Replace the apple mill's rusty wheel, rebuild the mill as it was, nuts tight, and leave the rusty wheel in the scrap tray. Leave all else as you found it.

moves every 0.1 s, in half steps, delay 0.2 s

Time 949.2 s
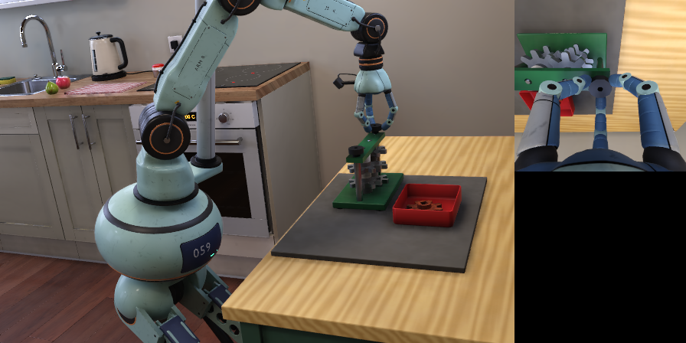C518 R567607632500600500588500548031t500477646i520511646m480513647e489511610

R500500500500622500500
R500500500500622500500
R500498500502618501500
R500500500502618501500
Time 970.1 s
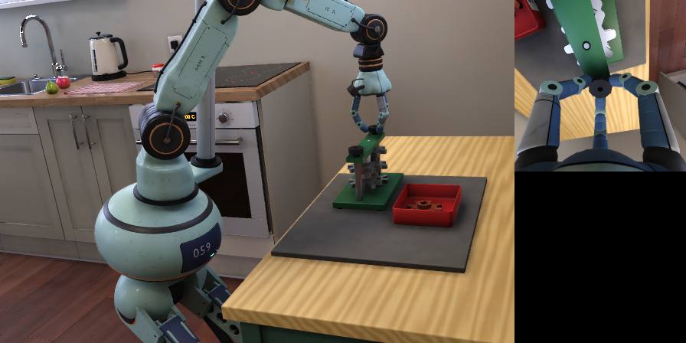C518 R567608632500600500479500598031t500477646i521511647m480512646e489511610

R500500500499612502500
R500500500500612500500
R500500500500612500500
R500500500500610500500
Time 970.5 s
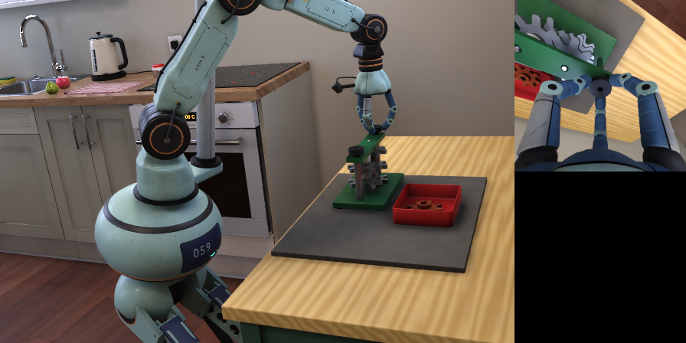C518 R566608632500600500558500582031t500477646i521511647m480512646e489511610

R500500500502610501500
R500500500502610501500
R500500500500610500500t500507497i489498496m505493497
R500500500500612500500
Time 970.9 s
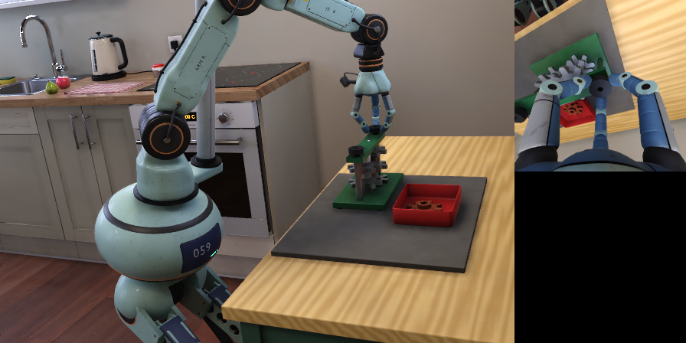C518 R567608632500600500599500512031t500477647i522510647m481513646e489511610

R499500497500614500500i490502497m502488497
R499500497500612500500m501486497
R498500499500612500500i489505498
R499500497500612500500i487506497
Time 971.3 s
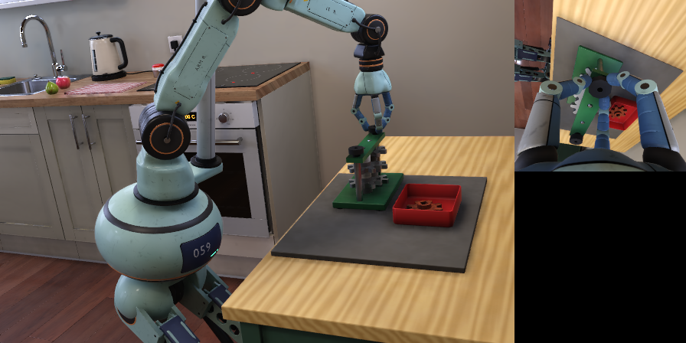C518 R567608632500600500576500435031t500477646i521507646m483517646e489511610

R498500499500614500500
R499500497500604500500
R501500498500566500500
R500500500
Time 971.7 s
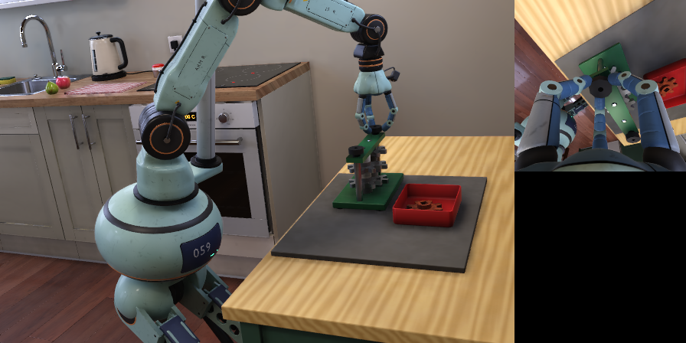C518 R567608632500600500503500400031t500477646i520511647m479512646e489511610

Rm507495497
hold
R498500499500502500500t500508497i486498495m510494496
Rt500515494i478493490m518489491
R501500498500508500500t500520490i471489484m525485485
